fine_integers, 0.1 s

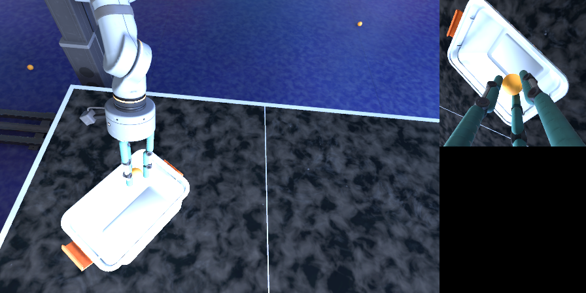R 263 -667 948, -6 -36 -93, -74 64 -20, 38. Camera 454 -948 1582, 2 51 -86, 100 6 6
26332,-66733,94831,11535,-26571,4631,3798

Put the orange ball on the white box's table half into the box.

26041,-68379,91146,11523,-26563,4710,3334
